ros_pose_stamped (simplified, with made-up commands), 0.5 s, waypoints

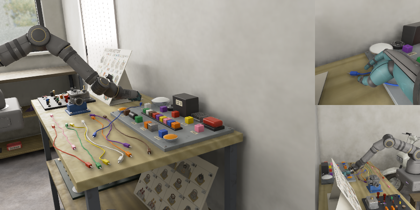R 677 -76 41, 51 62 -60, 77 -63 0, 12, tips 13 22 104, 12 57 105, 6 36 62. Base. Camera 141 -1334 378, 45 86 -26, 88 -48 -6
pose: {position: {x: 0.6774, y: -0.0755, z: 0.0412}, orientation: {x: -0.809, y: -0.382, z: -0.404, w: 0.191}}
gripper: {position: 0.0120}
thumb: {thumb_x: 0.0129, thumb_y: 0.0221, thumb_z: 0.1044}
index: {index_x: 0.0125, index_y: 0.0570, index_z: 0.1051}
middle: {middle_x: 0.0055, middle_y: 0.0365, middle_z: 0.0624}
base: {forward: 0.0000, left: 0.0000, turn_left: 0.000}

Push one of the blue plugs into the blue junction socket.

pose: {position: {x: 0.7015, y: -0.0598, z: 0.0294}, orientation: {x: -0.800, y: -0.401, z: -0.399, w: 0.200}}
gripper: {position: 0.0119}
thumb: {thumb_x: 0.0127, thumb_y: 0.0219, thumb_z: 0.1044}
index: {index_x: 0.0123, index_y: 0.0569, index_z: 0.1050}
middle: {middle_x: 0.0055, middle_y: 0.0366, middle_z: 0.0626}
base: {forward: 0.0001, left: 0.0000, turn_left: 0.000}
